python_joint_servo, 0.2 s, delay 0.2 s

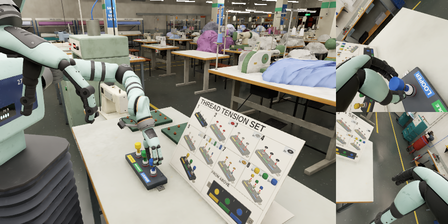R joints 105 95 -65 111 -117 98 -166, 467 -310 1225, 0 0 -100, 100 0 0, 81, tips 13 -10 103, 18 89 104, 3 90 105. L joints 70 54 -75 106 71 -52 46, 503 89 883, 1 -1 -100, -71 70 -1, 28, tips 13 -19 105, 20 -60 106, 5 -60 106. Torso joints 253. Base. Camera 664 -575 1336, -14 92 -37, 99 15 -1
right.servo_j([1.836, 1.650, -1.137, 1.943, -2.037, 1.710, -2.898])
right.gripper.move(0.081)
right.move_thumb(0.013, -0.010, 0.103)
right.move_index(0.018, 0.089, 0.104)
right.move_middle(0.003, 0.090, 0.105)
left.servo_j([1.220, 0.951, -1.301, 1.854, 1.238, -0.911, 0.800])
left.gripper.move(0.028)
left.move_thumb(0.013, -0.019, 0.105)
left.move_index(0.020, -0.060, 0.106)
left.move_middle(0.005, -0.060, 0.106)
torso.move(0.253)
base.move(0.000, 0.000, 0.000)

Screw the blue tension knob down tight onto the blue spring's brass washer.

left.servo_j([1.192, 0.773, -1.256, 1.931, 1.087, -1.693, 2.013])
left.move_thumb(0.012, -0.019, 0.105)
